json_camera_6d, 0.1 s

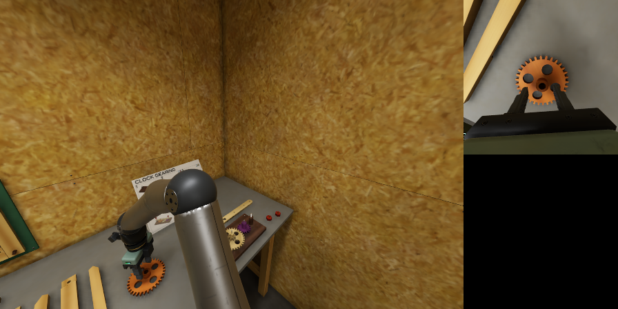R -338 435 595, 0 94 34, 2 -34 94, 51. Base. Camera 671, 0 -94 -34
{"arm": {"position": [-0.338, 0.435, 0.595], "rotation": [-1.000, -0.009, 0.021, 0.023, -0.345, 0.938], "gripper": 0.051}, "base": [0.000, 0.000, 0.000]}

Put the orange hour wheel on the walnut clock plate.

{"arm": {"position": [-0.338, 0.444, 0.601], "rotation": [-0.999, -0.018, 0.046, 0.049, -0.344, 0.938], "gripper": 0.051}, "base": [0.000, 0.000, 0.000]}
